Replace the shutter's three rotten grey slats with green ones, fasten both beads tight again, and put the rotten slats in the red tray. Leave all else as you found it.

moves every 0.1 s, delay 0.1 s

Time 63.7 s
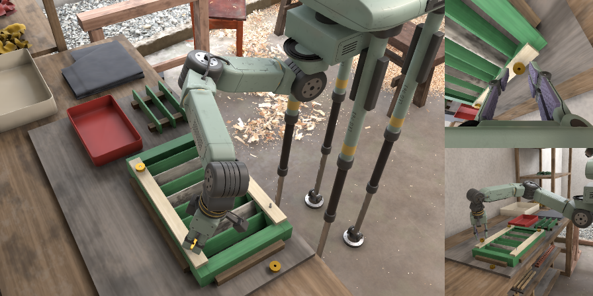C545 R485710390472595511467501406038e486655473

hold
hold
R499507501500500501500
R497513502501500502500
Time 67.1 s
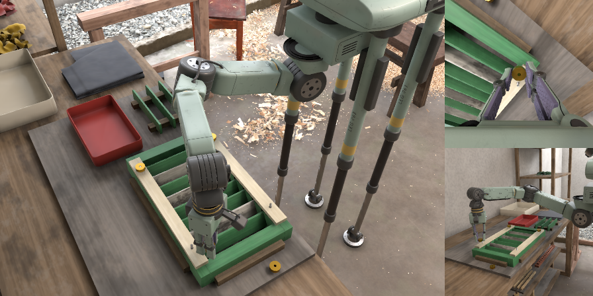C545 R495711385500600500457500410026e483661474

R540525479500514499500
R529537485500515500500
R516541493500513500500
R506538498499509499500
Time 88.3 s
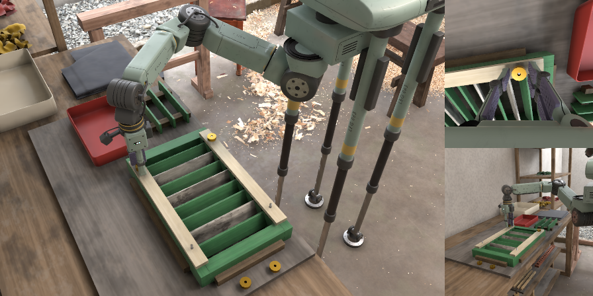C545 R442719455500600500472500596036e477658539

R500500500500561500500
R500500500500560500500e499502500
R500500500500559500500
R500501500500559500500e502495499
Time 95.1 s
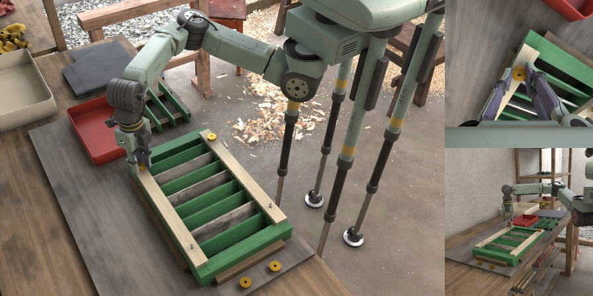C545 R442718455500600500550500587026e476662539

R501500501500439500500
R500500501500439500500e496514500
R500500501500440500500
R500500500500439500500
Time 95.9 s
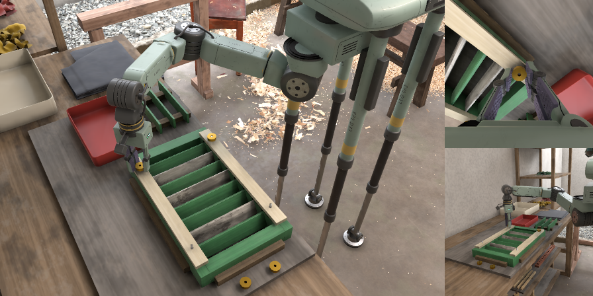C545 R442718455500600500402500518026e474671539

R499500500500440500500e500500500
R499500500500439500500e501495500
R499500500500439500500
R500500500500439500500
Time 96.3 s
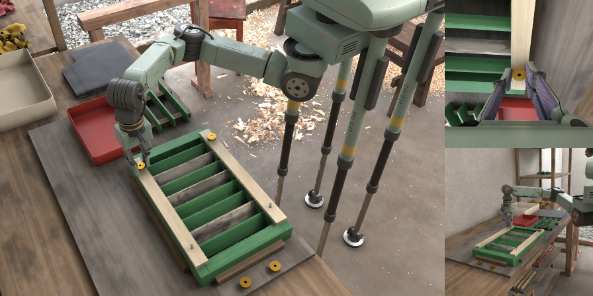C545 R442718456500600500425500434026e473672539

R500500499500440500500
R500500499500439500500e501495500
R500500499500440500500
R500500500500439500500e500499500
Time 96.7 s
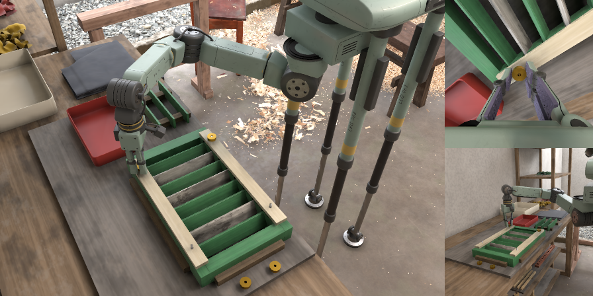C545 R442718456500600500505500400026e473673539

R500499500500445500500
R500498500499466500500
R500497499500486500500
R500497499
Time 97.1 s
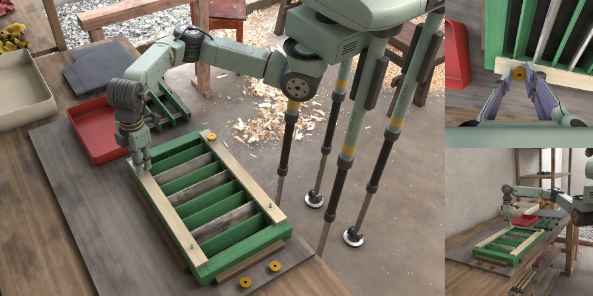C545 R442718456500600500571500430026e473673539

hold
hold
hold
R501494500
R501489500
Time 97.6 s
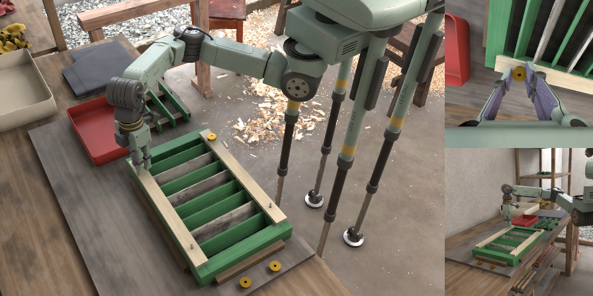C545 R442717456500600500573500432026e473673539

R500487500
R499489500500502499500
R496491499500510500500
R491493498500521500500
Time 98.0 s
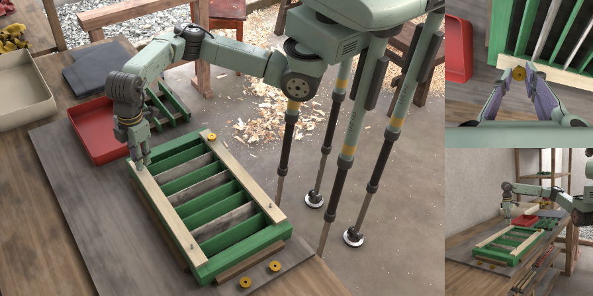C545 R442713455500600500573500431026e473671538

R481495495500534500500
R473497493499544500500
R469500492500550501500
R469504493500553501500
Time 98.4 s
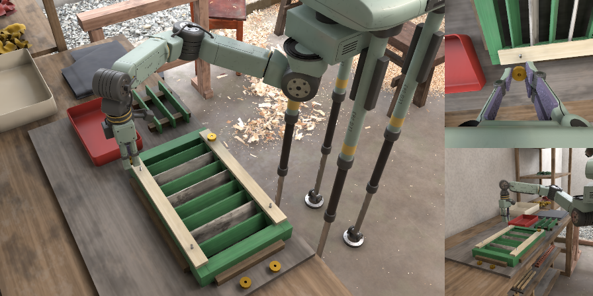C545 R435710453501600500534499406026e473668533

R475511494500553501500
R481516495500553501500
R487521497500553501500
R491524498500553501500
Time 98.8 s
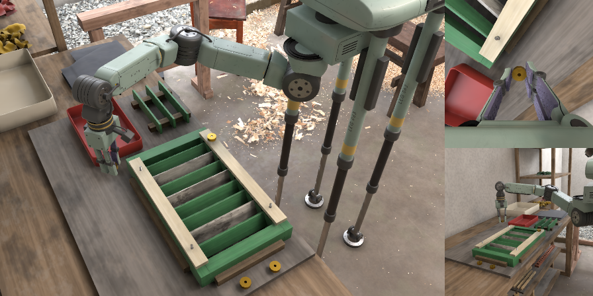C545 R424714451500600500457500409026e472667526

R494526499500552501500
R496526499499551500500
R499525499499547500500
R500523500500539500500
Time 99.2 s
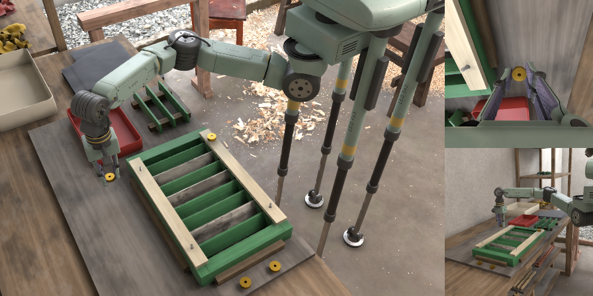C545 R421724450499600500410500457026e471671525

R500519500500525500500
R500514500500511500500
R500508501
hold
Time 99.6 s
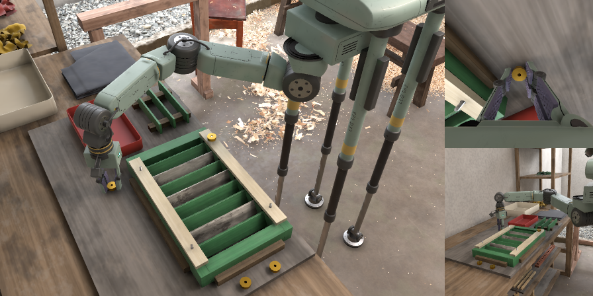C545 R421734450500600500400500505026e470674525

R500500500500500500500
hold
R500500500500500500513
hold
hold
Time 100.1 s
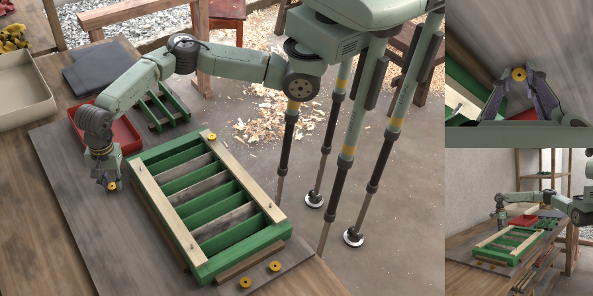C545 R421734450500600500400500505026e470674526

hold
hold
hold
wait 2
R500491500500508500500
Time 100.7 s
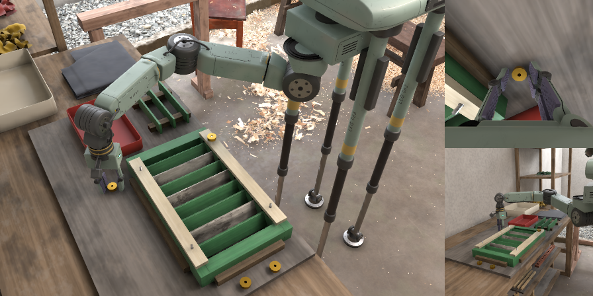C545 R421734450500600500400500505039e470674526

R501481500500517500500
R504469502500529500500
R509462505500540500500
R520463510500547500500
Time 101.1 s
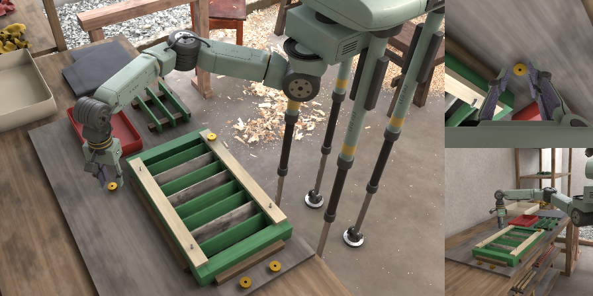C545 R421727450500600500404500529039e471670526

R531470515500550500500
R541480521500550500500
R546490524500545500500
R548496524500541499500e515495539
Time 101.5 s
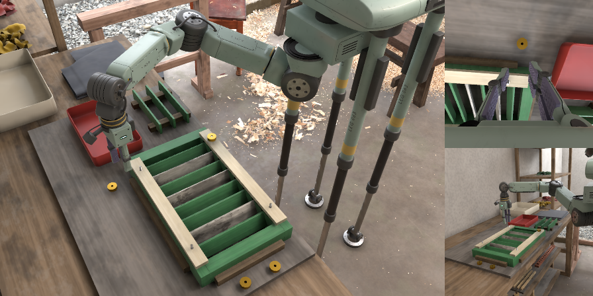C545 R434714457499600500448499585039e476658536

R549499524499539499500e516499538
R550501525499539499500e516504538
R550500526500538499500e517503535
R549501525500538498500e518501531
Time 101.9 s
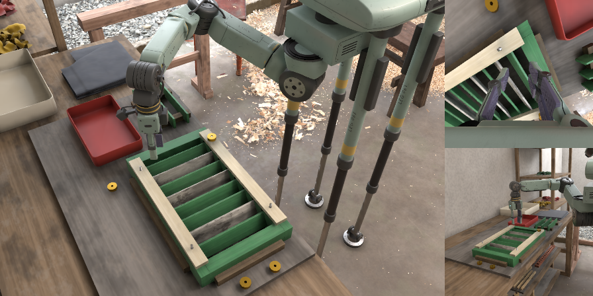C545 R452713466498600500497500600039e484656553

R549501524500538498500e519502531
R550500525500539499500e523497530
R548500524500537499500e523498527
R543501521500533498500e519504524
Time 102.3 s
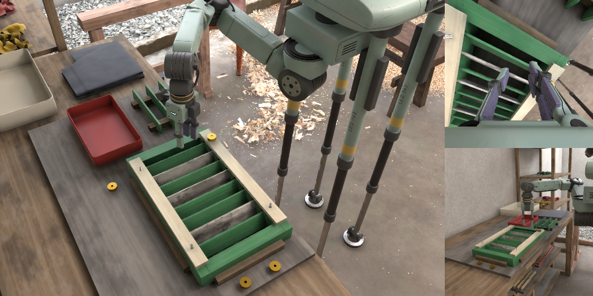C545 R475713478499600500558501582039e493656567

R535501518500527498500e518502520
R523501512500519499500
R513502506500511499500
R505502502500505499500
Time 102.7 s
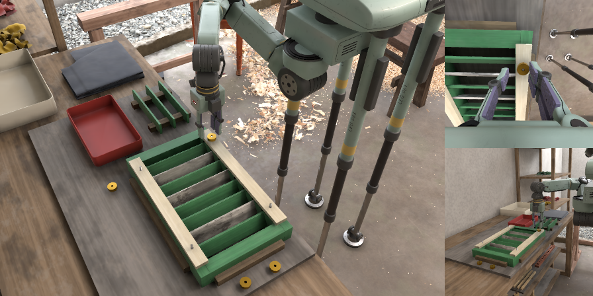C545 R490713486499600500585501552039e501655576

hold
hold
R500500500
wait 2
R500505500
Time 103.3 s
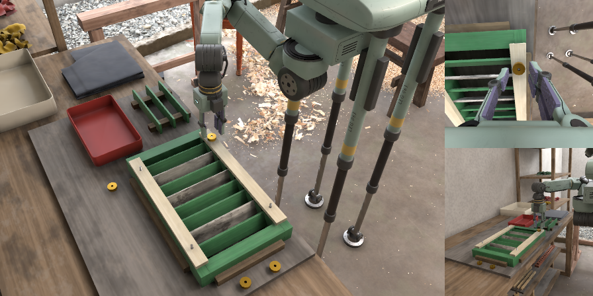C545 R492713486500600500588500548039e502655576

R500511500
R500514500
R500513500500501500462
R500508500500503500500
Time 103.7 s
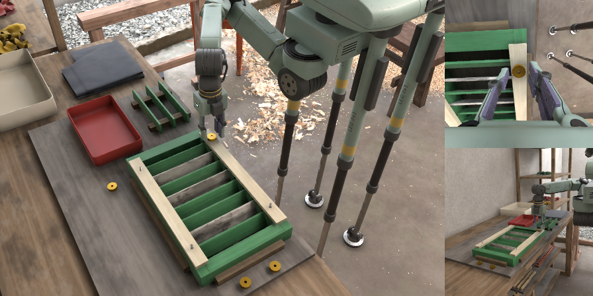C545 R492717486500600500588500548039e501656576

R500503500500501500500
R500500500500479500500
R501499500500454500500e488526501
R501500500500442500500
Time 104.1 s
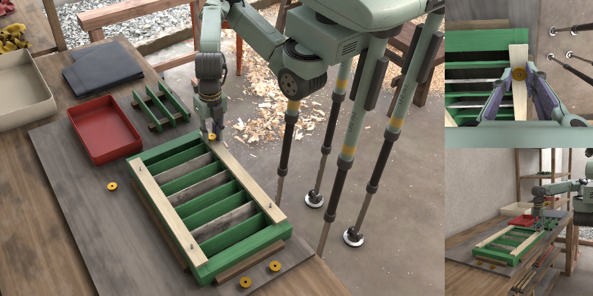C545 R491719486500600500587500550027e500658576

R501500500500438500500
R501500500500438500500
R500500501500438500500e494518499
R500500501500439500500e497510499
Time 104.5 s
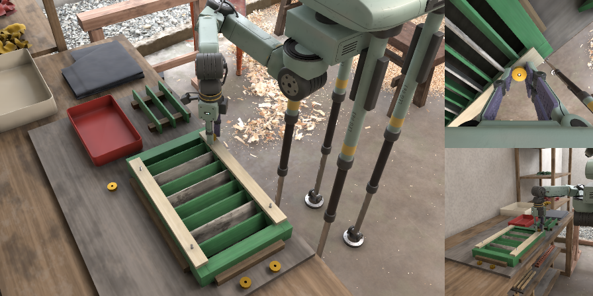C545 R492719486500600500509500600026e495670576

R500499501500439500500e501500501
R500499501500440500500e501500501
R500499501500440500500e501499500
R500499500500440500500e499503500
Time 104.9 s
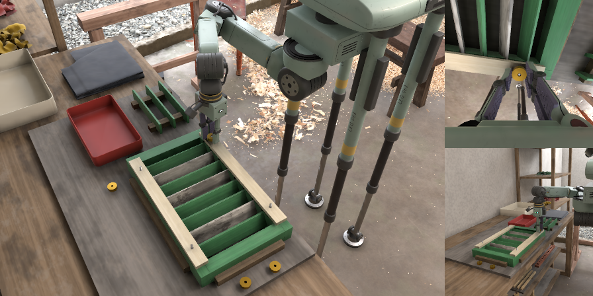C545 R492719486500600500427500568026e494672576

R499500500500440500500e500500500
R499500500500440500500e501498501
R499500500500440500500e500500500
R499499500500440500500e501497500
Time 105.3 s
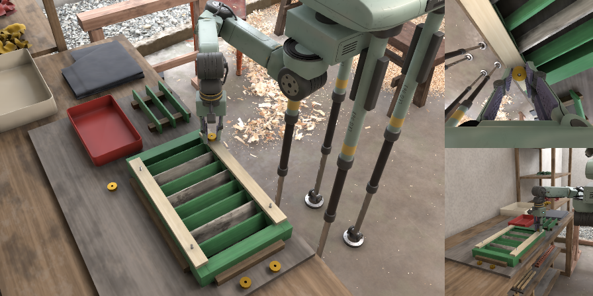C545 R492719487500600500401500486026e494672576

R499499500500439500500e499502499
R499500500500438500500e500500499
R499500499500439500500e498503499
R499500499500440500500e500497499
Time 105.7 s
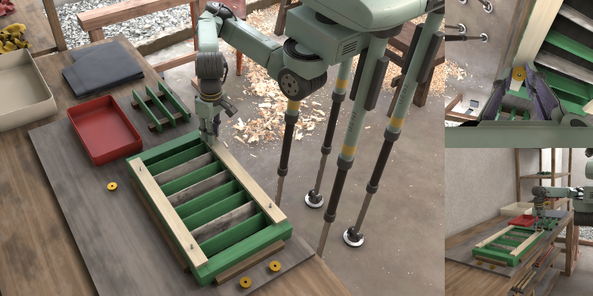C545 R492719487500600500450500414026e494673576

R500500499500440500500e500497499
R500500499500439500500e500497499
R500499499500439500500e498502498
R500499499500440500500e499500499
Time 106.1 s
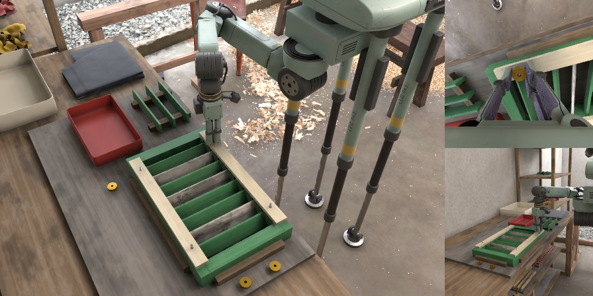C545 R492719487500600500537500407026e494672576

R500499499500444500500
R500500499500465500500
R501500499500487500500
hold
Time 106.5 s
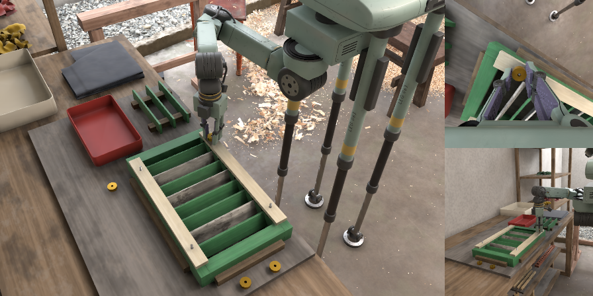C545 R491719487500600500590500456026e493676575

hold
R501500499500525500510e505485502
R501500499500549500500
R501499500500559500500
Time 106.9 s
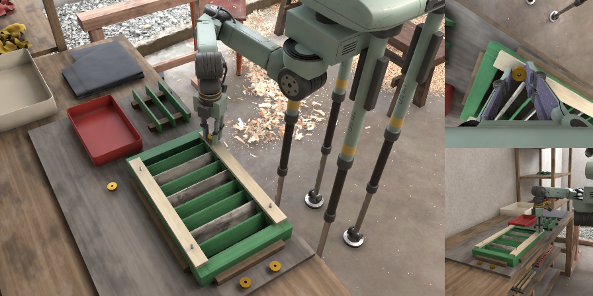C545 R492719486500600500584500446028e494673575

R500499500500560500500
R499500500500559500500e514469503
R500500500500560500500
R500500500500561500500e507486501
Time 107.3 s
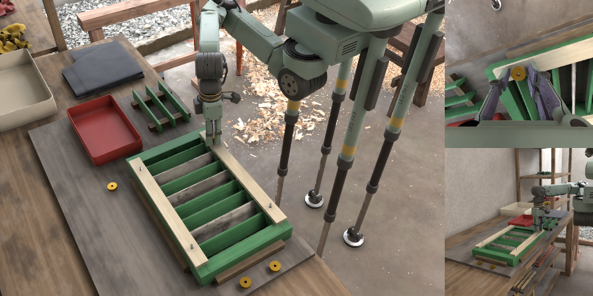C545 R492719486500600500513500401036e499661576

R500500501500559500500e502498501
R500500500500560500500e501499501
R500500500500560500500e499504501
R500500500500559500500e501500501
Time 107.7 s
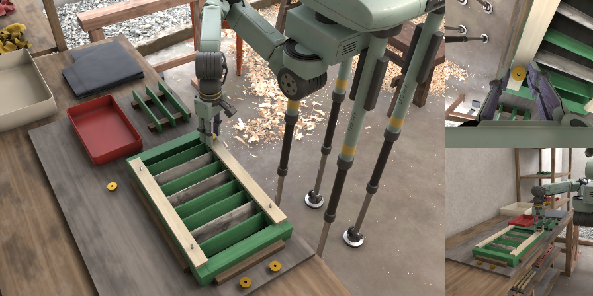C545 R492719487500600500430500429036e501656576

R500500500500560500500e501499502
R500500500500560500500e498504501
R500500500500559500500e500500500
R500500500500559500500e500500500
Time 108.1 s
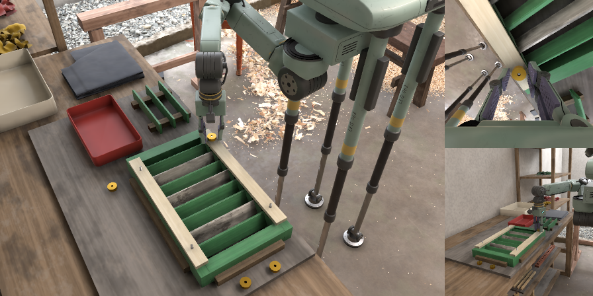C545 R492719487500600500400500498036e500657577

R500500500500559500500e501498500
R500500500500559500500e501498499
R500500500500561500500e499503500
R500500500500560500500e501499500
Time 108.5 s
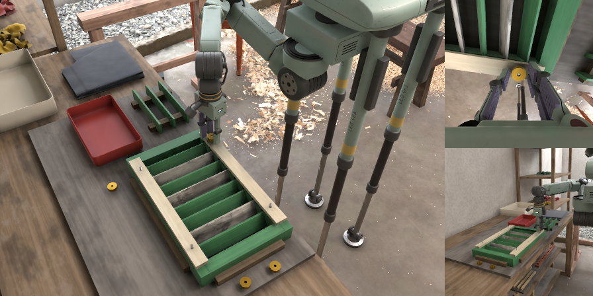C545 R492719487500600500444500583036e501657577

R500500500500560500500e500499499
R500500500501560500500e497503499
R500500500500560500500e500499498
R500500500500560500500e500500500
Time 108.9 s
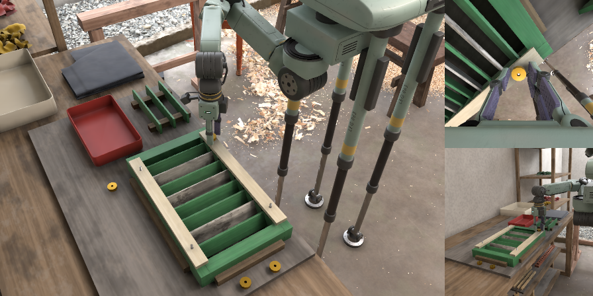C545 R492719487500600500528500596036e500657576

R501499500500557500465e503494500
R500500499500539500500
hold
R500500500500482500500
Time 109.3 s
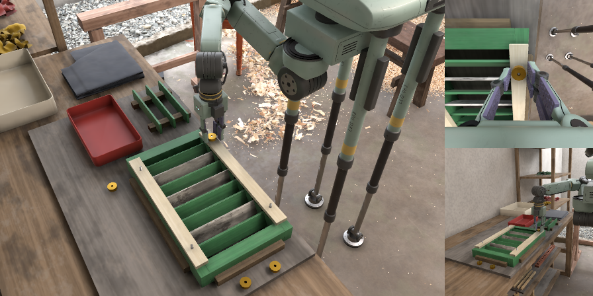C545 R492719486500600500585500552032e502654576

R500500501500454500500
R500500501500441500500e486532501
R500500501500439500500
R500500501500440500500
